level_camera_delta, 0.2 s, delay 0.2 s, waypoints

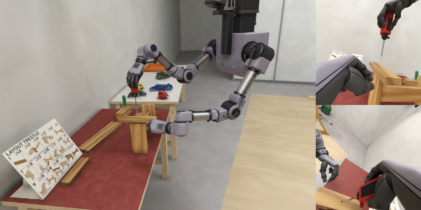R -144 339 1278, -15 99 -1, -36 -6 -93, 32, tips -6 20 121, 22 62 123, 5 70 125, -14 78 121, -32 66 109. L -59 569 1196, -33 52 79, 90 43 9, 4, tips 15 -37 125, 21 -56 125, 5 -56 125, -11 -40 66, -27 -38 60. Base. Camera 801, -2 34 94, 100 6 0

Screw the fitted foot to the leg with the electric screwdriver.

R500506498500501500485t518546484i498478489m501484494r504492498l500501500 L495495510500500500499t500500500i500500500m500500500r500500500l500500499 B500500500
